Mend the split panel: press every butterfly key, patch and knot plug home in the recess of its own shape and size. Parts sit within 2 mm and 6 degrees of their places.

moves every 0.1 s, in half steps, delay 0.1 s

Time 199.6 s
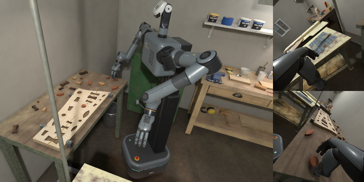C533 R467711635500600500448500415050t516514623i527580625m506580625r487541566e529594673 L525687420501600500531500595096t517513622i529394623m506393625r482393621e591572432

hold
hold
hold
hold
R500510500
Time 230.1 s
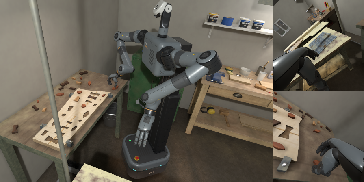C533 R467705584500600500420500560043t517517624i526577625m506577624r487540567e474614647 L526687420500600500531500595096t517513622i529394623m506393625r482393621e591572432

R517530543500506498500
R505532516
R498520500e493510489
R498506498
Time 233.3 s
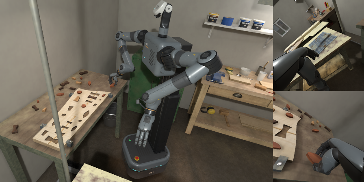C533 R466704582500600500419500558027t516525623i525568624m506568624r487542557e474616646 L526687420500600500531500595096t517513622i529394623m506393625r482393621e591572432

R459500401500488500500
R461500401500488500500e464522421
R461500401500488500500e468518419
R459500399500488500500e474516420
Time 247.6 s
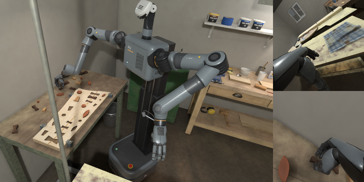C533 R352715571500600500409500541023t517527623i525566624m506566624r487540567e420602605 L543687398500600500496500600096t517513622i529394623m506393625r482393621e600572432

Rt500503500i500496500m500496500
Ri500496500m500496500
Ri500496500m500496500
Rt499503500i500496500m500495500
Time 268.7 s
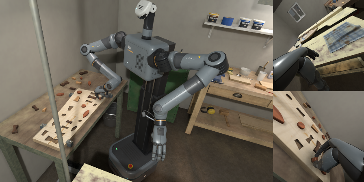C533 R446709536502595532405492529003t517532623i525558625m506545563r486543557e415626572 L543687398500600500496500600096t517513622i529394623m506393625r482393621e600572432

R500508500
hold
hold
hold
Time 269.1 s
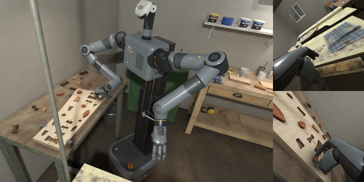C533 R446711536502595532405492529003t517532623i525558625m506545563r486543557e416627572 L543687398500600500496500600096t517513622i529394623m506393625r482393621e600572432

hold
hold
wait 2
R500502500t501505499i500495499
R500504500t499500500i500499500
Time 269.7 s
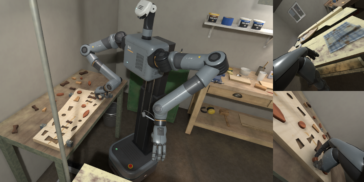C533 R446711536502595532405492529003t517532623i525558625m506545563r486543557e416627572 L543687398500600500496500600096t517513622i529394623m506393625r482393621e600572432

Rt500499500i500501500
Rt500498500i500502500
R500498500t501498500i500503500
R500496500t501497500i501503500
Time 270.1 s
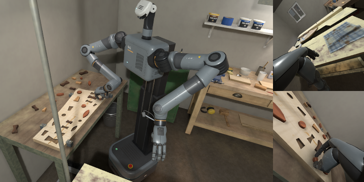C533 R446711536502595532405492529006t516530624i525560625m506545563r486543557e416627572 L543687398500600500496500600096t517513622i529394623m506393625r482393621e600572432

R502488501t500497500i500504500m500500501
R504480502496500500500t500499500m500499505r500498504
R507482503484500502500m500500506r500499505
R513490506473500501500m500500506r500499505e498484525
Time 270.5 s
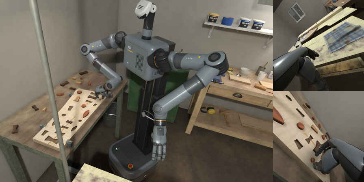C533 R446708536501596529405492529010t517528624i525564625m506544566r487542558e416626573 L543687398500600500496500600096t517513622i529394623m506393625r482393621e600572432

R517494505470500500500m500500506r500499505e500486530
R517498505471500500500m500500505r500499505e507498543
R515504505473500501500m500499504r500499504e516510549
R512510503478500501500m500500503e517514545
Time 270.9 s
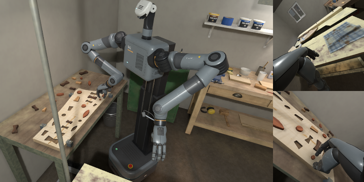C533 R450707536500600508405498531010t517528624i525565625m506544573r487541565e416624580 L543687398500600500496500600096t517513622i529394623m506393625r482393621e600572432

R506514501487500501500e515516531
R502516501m500500501e512516516
R500512500
Ri500501500
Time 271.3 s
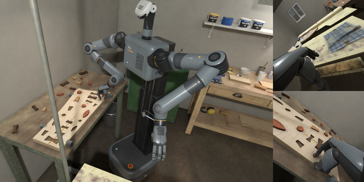C533 R451709536499600499405500531010t517528624i525564625m506544575r487541566e419627587 L543687398500600500496500600096t517513622i529394623m506393625r482393621e600572433

hold
Ri500502500
hold
Re517516525
Re535532549
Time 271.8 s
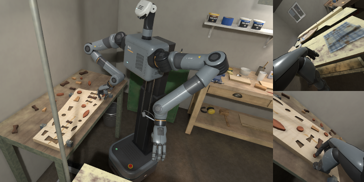C533 R451710536499600499405499531010t517528624i525564624m506544575r487541566e419628588 L543687398500600500496500600096t517513622i529394623m506393625r482393621e600572432

Re544536554
R501506503i500503501e549536552
Re552534550
Re554532546
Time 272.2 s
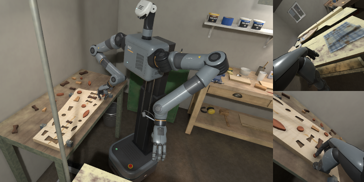C533 R451710536499600499405500531010t517528624i525564624m506544575r487541566e428635598 L543687398500600500496500600096t517513622i529394623m506393625r482393621e600572433

R502506501e557532543
Re561532540
Re566532538
Ri500503502e570530534
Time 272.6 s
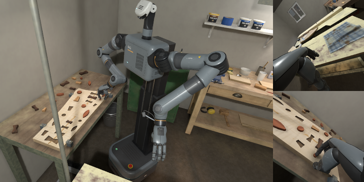C533 R451710536500600500405500530010t517528624i525565625m506544575r487541566e440641608 L543687398500600500496500600096t517513622i529394623m506393625r482393621e600572432

Re574528531
Re578528526
Re582526523
R500508500501502498500e587524517
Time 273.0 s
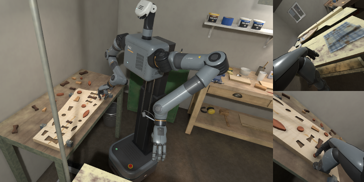C533 R451709536499600500405499530010t517528624i525564626m506544575r487541566e456648615 L543687398500600500496500600096t517513622i529394623m506393625r482393621e600572432

Ri501503500e591522512
Re593520508
Re595516503
Re598512496
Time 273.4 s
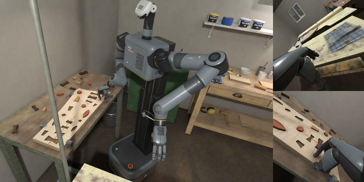C533 R451710536500600500405500531010t517528624i525565625m506544575r487541566e475652618 L543687398500600500496500600096t517513622i529394623m506393625r482393621e600572432

Ri501504500e602510488
Re602506482
R500506500e602502473
Ri500503501e601496466
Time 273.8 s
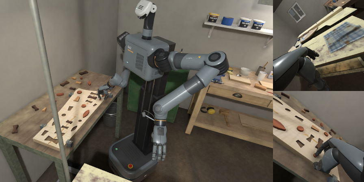C533 R451710536500600500405500531010t517528624i525565624m506544575r487541566e497654616 L543687398500600500496500600096t517513622i529394623m506393625r482393621e600572432

Re599492459
Re596488451
R497502501t500496500i501505501e584486450
R487484505500498500500t500494500i501508501e546490470
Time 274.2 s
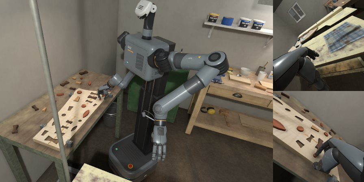C533 R451710536500600500405500531011t517528624i525567625m506544575r487541566e518653607 L543687398500600500496500600096t517513622i529394623m506393625r482393621e600572432

R470468513i501508500e513496490
R439476528498496499500t500497500i500502500
R413492542500494500500i500498499
R404498549500494500500i500497500
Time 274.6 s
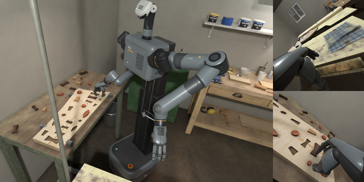C533 R441705541500600500404500528020t517522624i526573625m506544575r487541566e523652604 L543687398500600500496500600096t517513622i529394623m506393625r482393621e600572432

R405500552500494500500
R408500553500494500500i500499500e449512521
R410500559500494500500e448506527
R414500565499492502500e454500530
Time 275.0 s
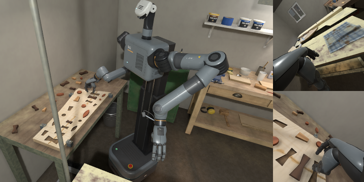C533 R420705552501600499403501524019t517522624i526571625m506544575r487541566e513655607 L543687398500600500496500600096t517513622i529394623m506393625r482393621e600572432

R418502571501492503500e459492532
R426500579502492501500e462486536
R432500584500492500500e468478538
R439500587499492502500e475472541
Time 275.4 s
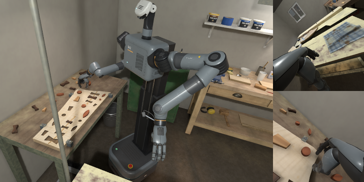C533 R403705569500600499402501517019t517522624i526571625m506544575r487541566e503654614 L543687398500600500496500600096t517513622i529394623m506393625r482393621e600572432

R445500594501492503500
R453500600502492501500
R462500601500494500500
R468502602500494500500
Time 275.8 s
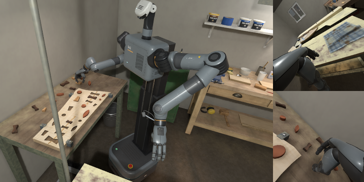C533 R391705589500600499401500511019t517522624i526571625m506544575r487541566e498647623 L543687398500600500496500600096t517513622i529394623m506393625r482393621e600572433

R471500603499494502500e489452539
R477500606501494503500
R480502603502494501500
R483510591500494500500
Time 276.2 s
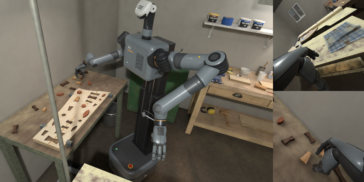C533 R385705612500600499400500506019t517522624i526571625m506544575r487541566e495637632 L543687398500600500496500600096t517513622i529394623m506393625r482393621e600572432

R487518573500494500500
R495526541
R499530513
R500520500
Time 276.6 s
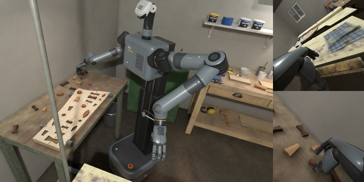C533 R383710625500600499400500503019t517522624i526571625m506544575r487541566e491631635 L543687398500600500496500600096t517513622i529394623m506393625r482393621e600572432

hold
hold
hold
hold
hold
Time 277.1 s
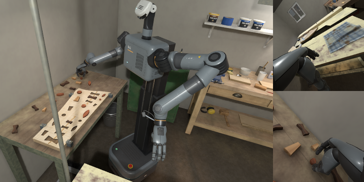C533 R383711625499600499400499503019t517522624i526571625m506544575r487541566e491632635 L543687398500600500496500600096t517513622i529394623m506393625r482393621e600572432

hold
R502510501500498500500
R501520503t500503500i500497500
R499524502t500509500i499491500
R498522499t500504500i500495500
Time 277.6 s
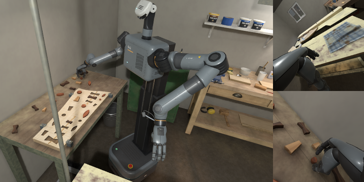C533 R383714625500600499400500502017t517523624i526569625m506544575r487541566e491633634 L543687398500600500496500600096t517513622i529394623m506393625r482393621e600572432

R500516500t500506499i499494499m500500499r500500499
Rt500501500i500497500m500500499r500500501
Rt500504500i500495500
Rt500501499i500497499r500500501
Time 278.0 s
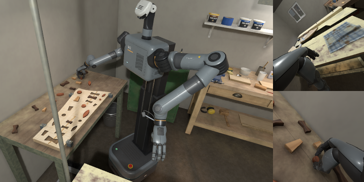C533 R383717625499600499400499502009t517528624i525563625m506544574r487541566e490635633 L543687398500600500496500600096t517513622i529394623m506393625r482393621e600572432

Rt501506498i500494497m500500498r500500498
R500502500t501510497i499491496m500500497r500500497
Rm500500497
Rm500500497r500500497
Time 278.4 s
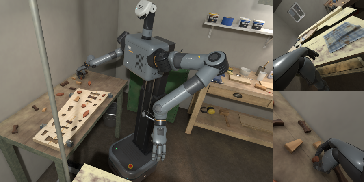C533 R383717625499600499400499502007t516529623i525562624m506544572r487541565e490635633 L543687398500600500496500600096t517513622i529394623m506393625r482393621e600572432

Rt502509498m500500497r500500497
Rm500500497
R500494500m500500497r500500497
R501470498
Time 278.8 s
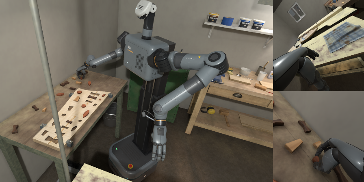C533 R383717625499600499400499502007t516529623i525562624m506544569r487541562e490635633 L543687398500600500496500600096t517513622i529394623m506393625r482393621e600572432

R503444493m500500497r500500497
R510440463
R518450431
R523472409m500501498r500501498
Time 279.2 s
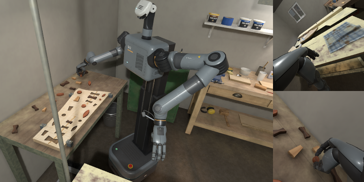C533 R384706620499600499400499502007t516529623i525562624m506544565r487541558e493631635 L543687398500600500496500600096t517513622i529394623m506393625r482393621e600572432

R525492399
R524500397e511536476
R524500397r500502499
R524500397
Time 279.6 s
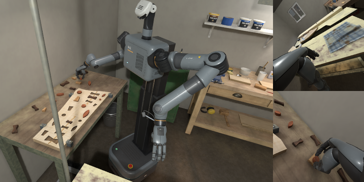C533 R390704598499600500400499502008t516529623i525562624m506545564r487542557e497638631 L543687398500600500496500600096t517513622i529394623m506393625r482393621e600572433

R527500396
R527500396
R527500396
R526500398e485536465
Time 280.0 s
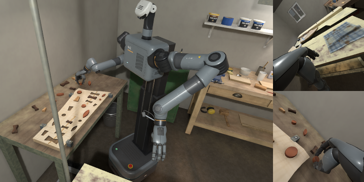C533 R396704575499600500400499502008t516529623i525562624m506545564r486543556e498647623 L543687398500600500496500600096t517513622i529394623m506393625r482393621e600572433

R526500398e481534463
R526498398
R526500398
R526500398
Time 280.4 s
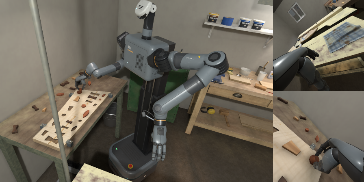C533 R402704552500600500400500502008t516529623i525562624m506545564r486543556e494656614 L543687398500600500496500600096t517513622i529394623m506393625r482393621e600572432

R527500396
R527500396e471534441
R526500398e470530439
R525500400e475528432
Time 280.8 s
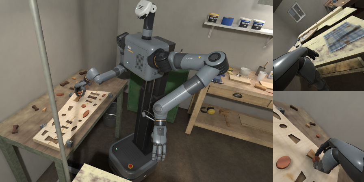C533 R407704529500600500400500503008t516529623i525562624m506545564r486543556e489664601 L543687398500600500496500600096t517513622i529394623m506393625r482393621e600572432

R526498398e477524428
R529498397e473518429
R528500398e456512437
R526500398e440506443
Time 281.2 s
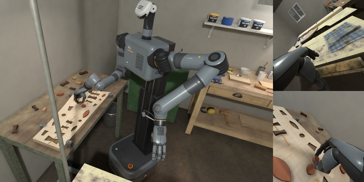C533 R413704507500600500400500503008t516529623i525562624m506545564r486543556e484669585 L543687398500600500496500600096t517513622i529394623m506393625r482393621e600572432

R525500400e438502437
R525500400t503509498i499492498e435496434
R527500400e432488432
R524504412e435482438
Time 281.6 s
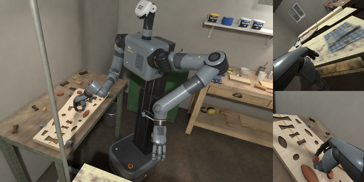C533 R419704484500600500400500503008t517530623i525562624m506545564r486543556e470670572 L543687398500600500496500600096t517513622i529394623m506393625r482393621e600572432

R518510431e448482449
R508518462e474490471
R503524488
R502518501
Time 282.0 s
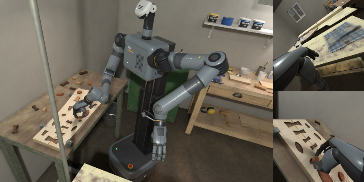C533 R422707471500600500400500503008t517530623i525562625m506545564r486543556e460667560 L543688398500600500496500600096t517513622i529394623m506393625r482393621e600572432

hold
hold
hold
hold
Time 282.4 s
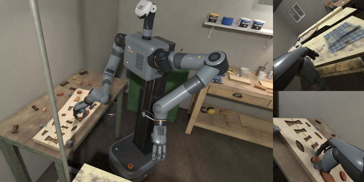C533 R422709472500600500400500503008t517530623i525562625m506545564r486543556e460667561 L543687398500600500496500600096t517513622i529394623m506393625r482393621e600572432

hold
hold
R498502499502500501500
R496504498
R497504497
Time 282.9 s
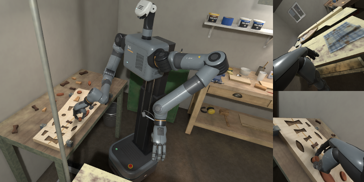C533 R422709472500600500400500503008t517530623i525562625m506545564r486543556e460667560 L543687398500600500496500600096t517513622i529394623m506393625r482393621e600572432

R498506499
R500506500
R502506501
R500506500
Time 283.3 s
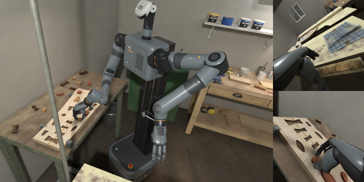C533 R422710471500600500400500503008t517530623i525562625m506545564r486543556e460667560 L543687398500600500496500600096t517513622i529394623m506393625r482393621e600572432

R500506500
R500504500
hold
hold
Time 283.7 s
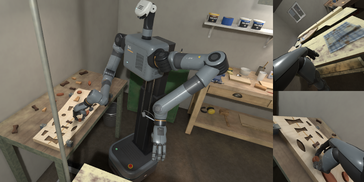C533 R422711471500600500400500503008t517530623i525562625m506545564r486543556e460667560 L543687398500600500496500600096t517513622i529394623m506393625r482393621e600572432

hold
hold
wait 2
R499502502t501504499i500496499
Rt501500500i500499500
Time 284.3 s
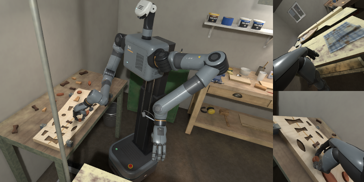C533 R422711471500600500400500503008t517530623i525562625m506545564r486543556e460667560 L543687398500600500496500600096t517513622i529394623m506393625r482393621e600572432

Rt500499500i500501500
Rt500498500i500502500
R500498500t500498500i500502500
R500494500t500498500i500502500
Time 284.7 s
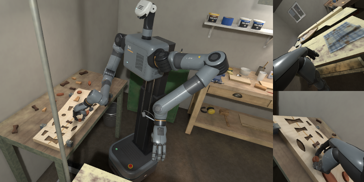C533 R422712471500600500400500503011t517527623i525564625m506545564r486543556e460667560 L543687398500600500496500600096t517513622i529394623m506393625r482393621e600572432

R502486501i500502500m500500502r500499502
R504480500i500502500m500499505r500498505
R516484503i500502500m500498507r500497506
R525490507t499499500m500499507r500498507
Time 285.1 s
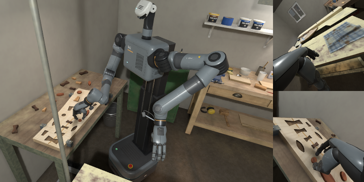C533 R423708471500600500400500503013t517526623i525567625m506544567r487542559e460667560 L543687398500600500496500600096t517513622i529394623m506393625r482393621e600572432

R524500506m500500506r500499505
R516508503498500499500t500499500r500500504
R506514501
R502516501m500500501
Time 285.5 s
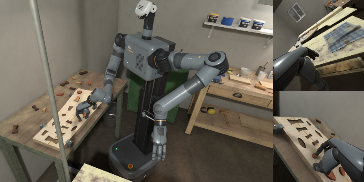C533 R427709472500600500400500503014t517525623i525568625m506544574r487540566e462668562 L543687398500600500496500600096t517513622i529394623m506393625r482393621e600572432

R500512500m500500501r500500501
hold
hold
hold
R494486513503502499500t500499500i500502500
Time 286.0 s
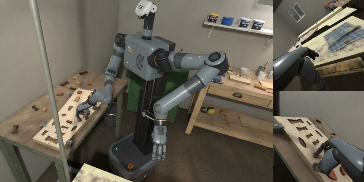C533 R427710472500600499400500503014t517525623i525567625m506544575r487540567e463668562 L543687398500600500496500600096t517513622i529394623m506393625r482393621e600572432

R483468529503506499500e489498519
R465472554501508498500i500501500e487498540
R453490580501510498500e493498560
R445498594500514500500e498496569
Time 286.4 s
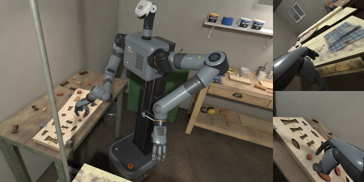C533 R423705479500600500400500506015t517524623i526569625m506544575r487540567e461668566 L543688398500600500496500600096t517513622i529394623m506393625r482393621e600572432

R443500593500514500500e500494568
R444500591500514500500e501492566
R445500589500516500500e501488562
R444500591500516500500
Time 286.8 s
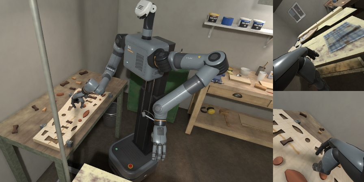C533 R411705499500600500401501517015t517524623i525569625m506544575r487540567e461666582 L543687398500600500496500600096t517513622i529394623m506393625r482393621e600572433

R446500592502516501500
R445500594502516501500
R444502591500516500500e502482549
R444502591500518500500e501480547
